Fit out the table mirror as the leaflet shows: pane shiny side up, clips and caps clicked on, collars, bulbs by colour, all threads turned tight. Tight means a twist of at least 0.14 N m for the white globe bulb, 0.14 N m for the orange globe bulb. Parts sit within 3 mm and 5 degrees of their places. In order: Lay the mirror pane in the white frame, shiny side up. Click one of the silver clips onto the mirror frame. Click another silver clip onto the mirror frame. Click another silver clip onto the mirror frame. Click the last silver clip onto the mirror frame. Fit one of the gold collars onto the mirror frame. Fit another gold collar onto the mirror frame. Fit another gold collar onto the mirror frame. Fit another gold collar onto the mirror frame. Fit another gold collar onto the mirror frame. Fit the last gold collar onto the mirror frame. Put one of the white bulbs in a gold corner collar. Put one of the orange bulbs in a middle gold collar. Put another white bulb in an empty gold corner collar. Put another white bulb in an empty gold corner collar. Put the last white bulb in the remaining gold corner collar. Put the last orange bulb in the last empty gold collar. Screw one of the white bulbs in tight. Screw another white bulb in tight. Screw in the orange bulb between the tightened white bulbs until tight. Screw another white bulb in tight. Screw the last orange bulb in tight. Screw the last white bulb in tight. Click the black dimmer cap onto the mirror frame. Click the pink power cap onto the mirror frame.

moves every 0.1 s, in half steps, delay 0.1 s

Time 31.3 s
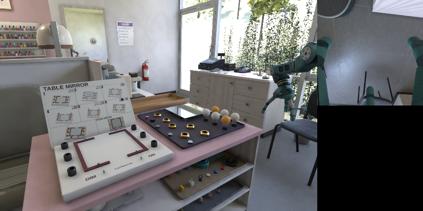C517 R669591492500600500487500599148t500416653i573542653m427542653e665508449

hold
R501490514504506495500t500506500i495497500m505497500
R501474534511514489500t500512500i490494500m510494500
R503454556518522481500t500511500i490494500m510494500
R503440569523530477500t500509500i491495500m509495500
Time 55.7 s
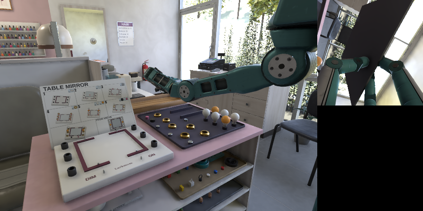C517 R532548524575500566505400495000t500489646i505503651m495503651e533540436

R500456500e500458500
R500458500e500458500
R501458498e500458500
R501454498e500456500
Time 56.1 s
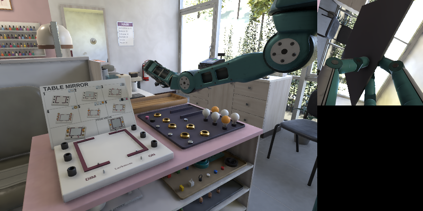C517 R532540524575500566505400495000t500489646i505503651m495503651e533531436

R501452498e500454500
R500450500e500452500
R500454500e500454500
R500454500e500456500
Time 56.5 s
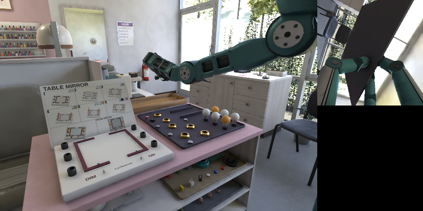C517 R532531524575500566505400495000t500489646i505503651m495503651e533524436

R501456498e500458500
R501452498e500456500
R499452497e500454500
R498456499e500454500
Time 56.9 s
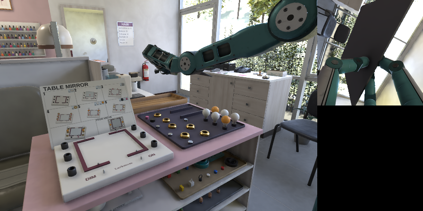C517 R532520524575500566505400495000t500489646i505503651m495503651e533512436

R500466500e500458500
R500476500e501470498
R501486498e501486498
R501496498501500498500
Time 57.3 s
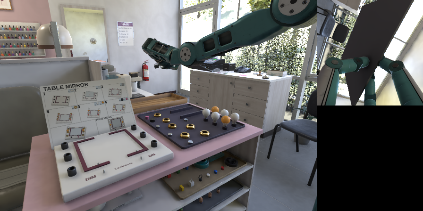C517 R531516524575500566505400495000t500489646i505503651m495503651e533506436

hold
hold
hold
R485502476503492499500
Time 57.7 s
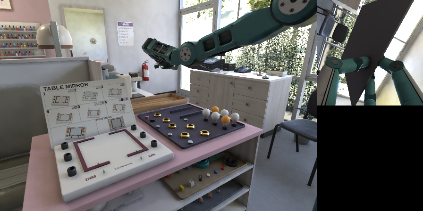C517 R532516524575500566505400495000t500489646i505503651m495503651e533506435

R469508449503480499500
R455518423501470498500
R450518409501466498500
R447520403501464498500
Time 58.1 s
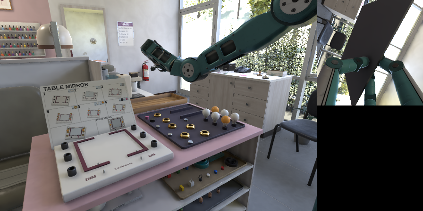C517 R523519511561500579506400496000t500489646i505503651m495503651e535525423

R447522403503464499500
R448526405503464499500
R446528407503464499500
R446530407503464499500
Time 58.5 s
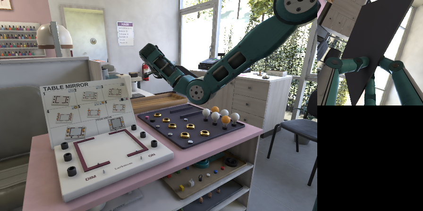C517 R511524491538500593507400497000t500489646i505503651m495503651e539539406

R445532409503466499500
R447534410502466501500
R449534411502464501500
R449538411502464501500
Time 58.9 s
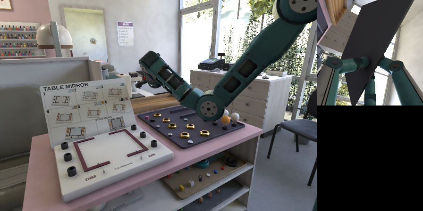C517 R499531473513500599508400499000t500489646i505503651m495503651e545548393

R449540411503464499500
R449540411503464499500
R448542413500464500500
R449544414500466500500
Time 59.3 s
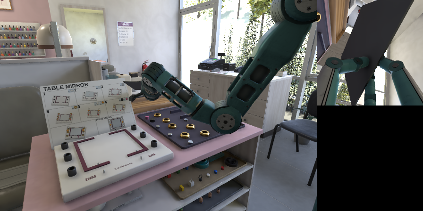C517 R488540454488499599508400500000t500489646i505503651m495503651e553554384

R451546415502466501500
R451546415502466501500
R450546416502466501500
R450550416500464500500
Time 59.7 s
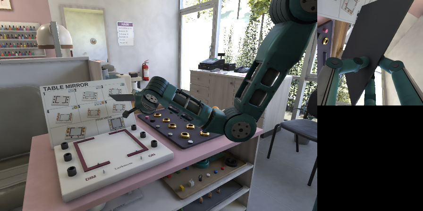C517 R477550437465499594508400502000t500489646i505503651m495503651e560557378

R451552418500464500500
R450552419500466500500
R450554419502466501500
R452554420502466501500
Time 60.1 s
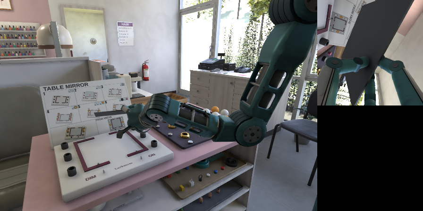C517 R467559422446500584507400504000t500489646i505503651m495503651e563558376

R456556428500468500500
R472554452500478500500
R488548478
R499528494
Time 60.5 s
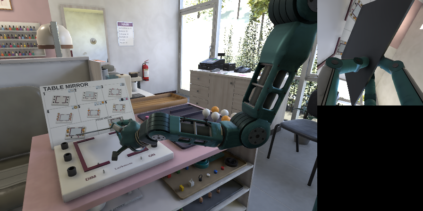C517 R459572408431499573507400505000t500489646i505503651m495503651e565558374

R500508500
hold
hold
hold
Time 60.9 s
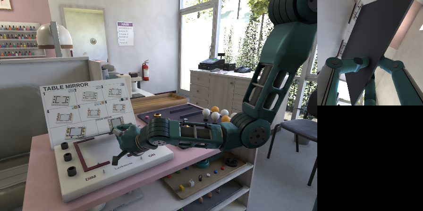C517 R459573408431500572506400506000t500489646i505503651m495503651e565558374

R500498500501500503500
R499498502
hold
R501498503
hold
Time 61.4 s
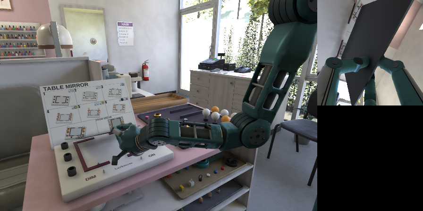C517 R459573409431499572507400506000t500489646i505503651m495503651e565558374

hold
R504510501502498501500
R506522502
R506526502500498500500
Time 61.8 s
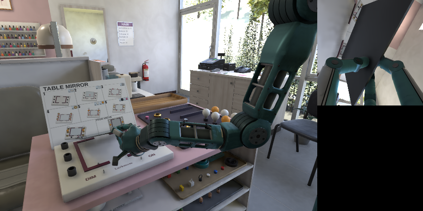C517 R459576409431499572507400505000t500489646i505503651m495503651e566558374

R502518501
R503512502
R506504506
R504508505502498497500
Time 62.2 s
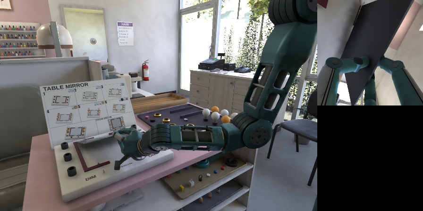C517 R460578409430499572507400506000t500489646i505503651m495503651e567559374

R502514501503496492500
R500516500499496490500
R499512502495498489500
R497510501490500486500m535480465
